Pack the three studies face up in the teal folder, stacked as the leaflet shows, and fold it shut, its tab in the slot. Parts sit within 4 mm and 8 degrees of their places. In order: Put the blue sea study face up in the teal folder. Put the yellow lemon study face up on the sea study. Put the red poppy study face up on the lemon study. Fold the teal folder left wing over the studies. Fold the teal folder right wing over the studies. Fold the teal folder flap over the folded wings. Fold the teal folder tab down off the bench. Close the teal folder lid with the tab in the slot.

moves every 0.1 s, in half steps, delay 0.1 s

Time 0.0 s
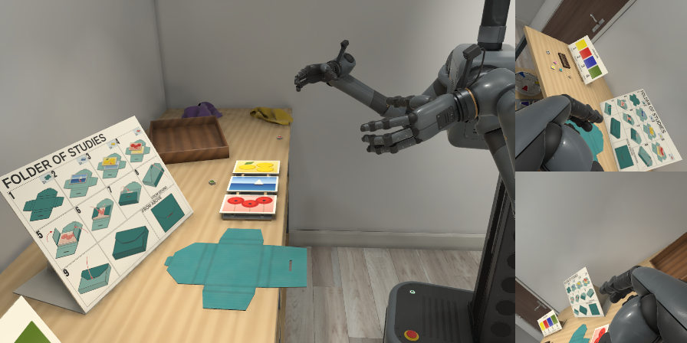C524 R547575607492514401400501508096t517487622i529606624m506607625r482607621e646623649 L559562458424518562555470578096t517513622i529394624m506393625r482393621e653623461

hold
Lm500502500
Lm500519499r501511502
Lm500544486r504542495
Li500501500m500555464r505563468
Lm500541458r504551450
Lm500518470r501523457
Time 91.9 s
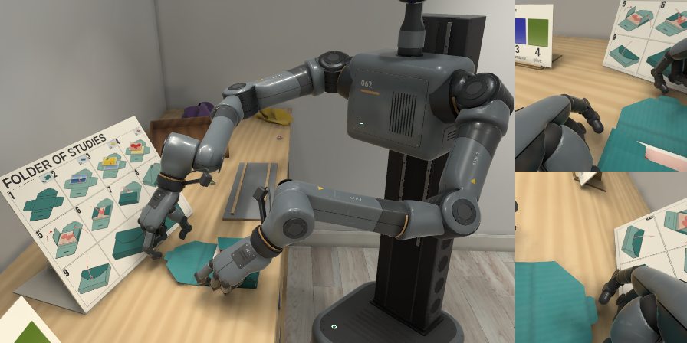C524 R446637461516598514426521436035t517511612i527582614m506544575r488533568e486579557 L479638432479584549583489555035t519489612i527419614m506456575r488467567e595612445

hold
R500510500
R500524500499500502500
R502528501498500503500
R504520501495500504500
R506508499495500504500
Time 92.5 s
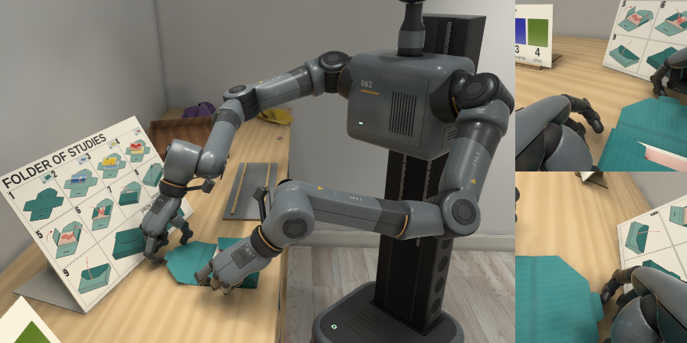C524 R447641461513598511426517435035t517511612i527582613m506544575r488533568e486581558 L479638432479584549583489555035t519489612i527419614m506456575r488467567e595612445

R507504500497500505500
R507506500492500509500
R506508502486500515500e494508534
R504510501482500520500e496510536
R504512501482500520500
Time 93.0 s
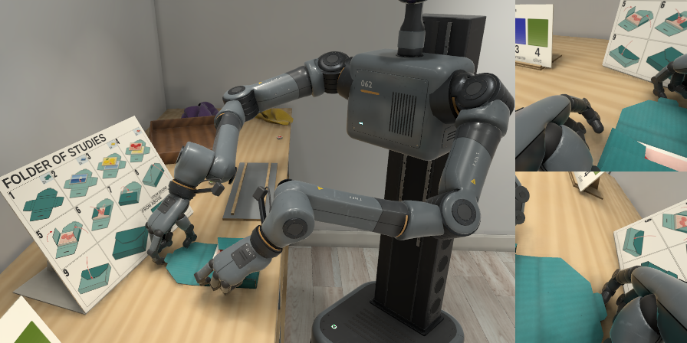C524 R448642461502600502425503434035t517512612i527583614m506544575r488533568e485583565 L479638432479584549583489555035t519489612i527419614m506456575r488467567e595612445

R506510499485500516500
R506508499491500511500
R507508497493498507500
R508508498
R511508498
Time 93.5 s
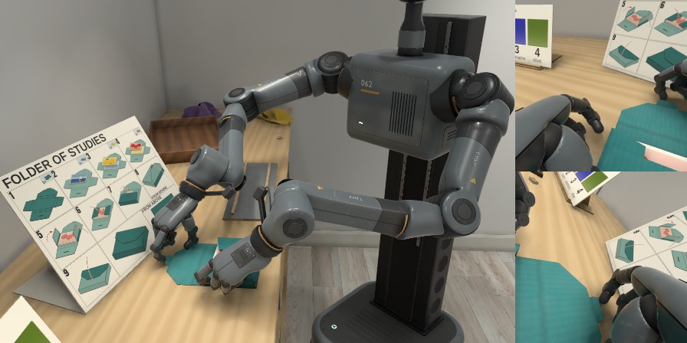C524 R449642461492599493425490434034t516513611i527583614m506544575r488533568e485585570 L479638432479584549583489555035t519489612i527419614m506456575r488467567e595612445

R517506497502500497500
R517506497507500493500
R515508495508500491500
R513510494509498489500
R513514494509496489500
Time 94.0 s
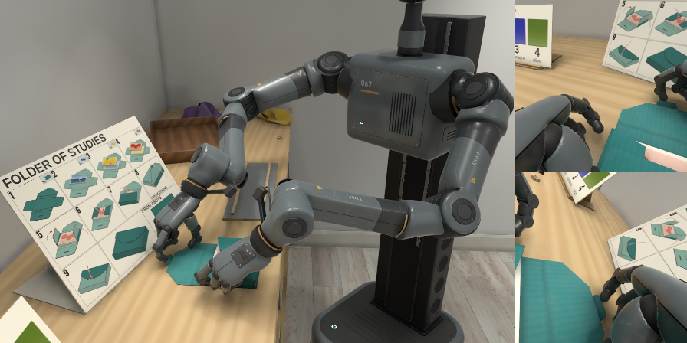C524 R451641462497600498424497435037t517511612i527586613m506544575r488533568e485584568 L479638432479585549583489555035t518489612i527419614m506456575r488467567e595612445

R511516495508496491500
R507514497
R503506495508498491500
R497490493517498482500
R488484482519498479500
